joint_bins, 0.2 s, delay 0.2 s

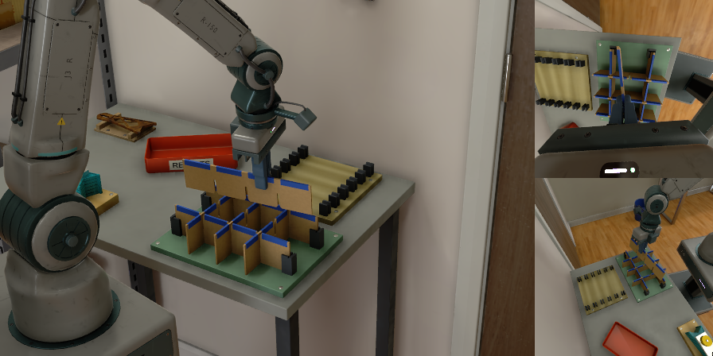R joints 5 9 -5 127 9 39 54, 442 -51 131, 10 7 -99, -94 -32 -12, 2. Torso joints 474. Base. Camera -489 -968 869, 62 61 -49, 68 -73 -4

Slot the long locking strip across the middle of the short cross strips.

128 131 128 127 128 129 133 0 128 128 128 128
